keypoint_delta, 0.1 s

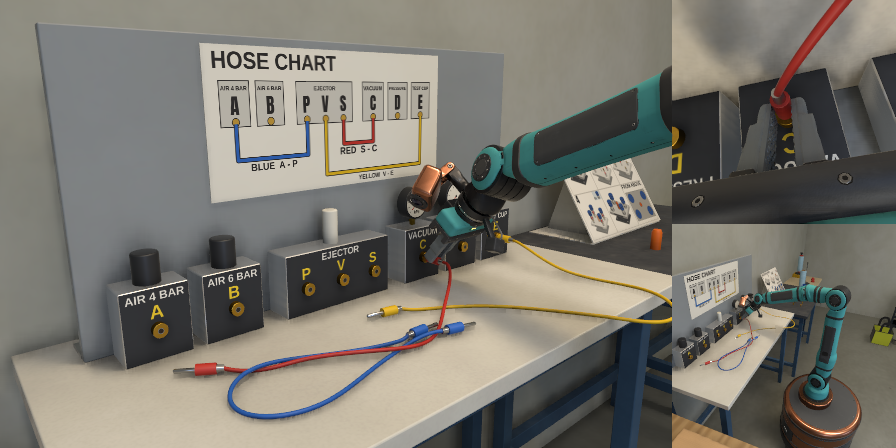R 189 290 997, -40 77 50, -78 0 -63, 15. Camera 350, -1 22 98, 100 2 0

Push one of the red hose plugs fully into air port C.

R495504508483491498505491516
